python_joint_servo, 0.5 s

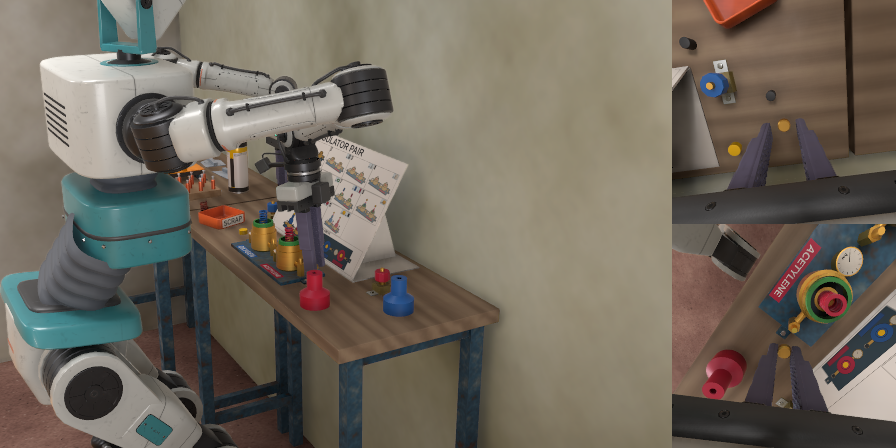R joints 106 35 -116 125 -92 75 -31, 356 -152 45, 6 -10 -99, 88 48 0, 18. L joints 92 48 -102 82 93 -80 32, 530 315 38, 0 0 -100, 2 100 0, 33. Torso joints 253. Base. Camera -354 -1477 629, 47 82 -32, 87 -50 0
right.servo_j([1.855, 0.607, -2.029, 2.186, -1.610, 1.301, -0.535])
right.gripper.move(0.018)
left.servo_j([1.608, 0.844, -1.780, 1.428, 1.620, -1.391, 0.560])
left.gripper.move(0.033)
torso.move(0.253)
base.move(0.000, 0.000, 0.000)

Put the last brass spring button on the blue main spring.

right.servo_j([1.976, 0.429, -1.865, 2.108, -1.363, 1.395, -0.476])
right.gripper.move(0.012)
left.servo_j([1.606, 0.844, -1.781, 1.428, 1.619, -1.388, 0.561])
torso.move(0.255)
